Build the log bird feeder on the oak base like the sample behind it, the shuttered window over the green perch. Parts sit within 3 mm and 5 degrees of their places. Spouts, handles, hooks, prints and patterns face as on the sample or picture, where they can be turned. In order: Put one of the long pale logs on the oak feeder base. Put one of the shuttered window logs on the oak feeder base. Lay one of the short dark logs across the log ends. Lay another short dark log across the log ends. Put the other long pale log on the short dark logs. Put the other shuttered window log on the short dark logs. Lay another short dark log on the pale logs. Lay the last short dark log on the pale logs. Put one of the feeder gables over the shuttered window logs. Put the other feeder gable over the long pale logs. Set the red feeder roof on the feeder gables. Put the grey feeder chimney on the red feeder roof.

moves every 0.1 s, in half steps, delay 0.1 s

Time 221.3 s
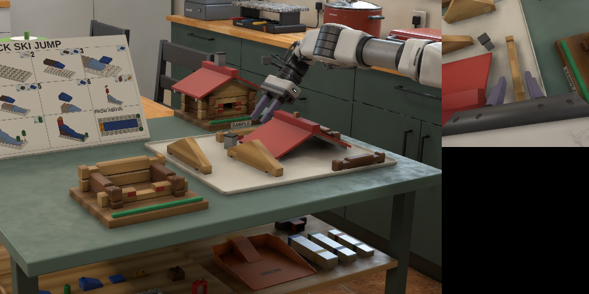C517 R526626734443576467450500587040e566562665

R498520499
R500524500
R500528500
R500528500
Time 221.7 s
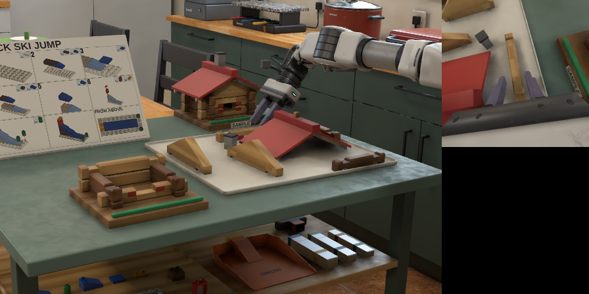C517 R526629734443576467450500587040e566564665

R500522500
R499514502
hold
R500504500
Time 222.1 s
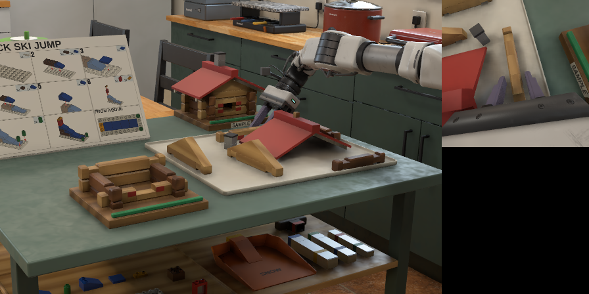C517 R526634734443576467450500587040e567567666

hold
R500500500502500501460
hold
R500500500500500500500
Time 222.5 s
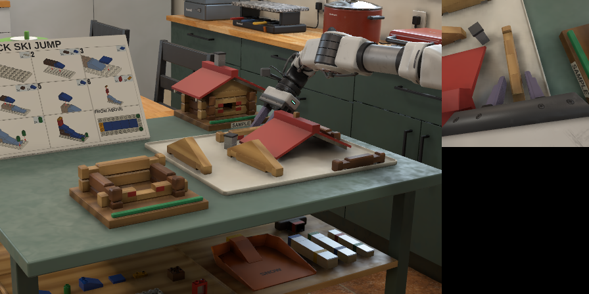C517 R526634734443576468450500587040e567567666

hold
hold
hold
hold
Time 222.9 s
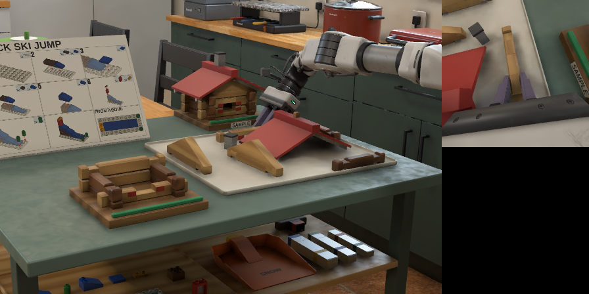C517 R526634734443576467450500587021e567567666

R500500500
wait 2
R500496500
R500492500
R500478500
R497464498
R489446488
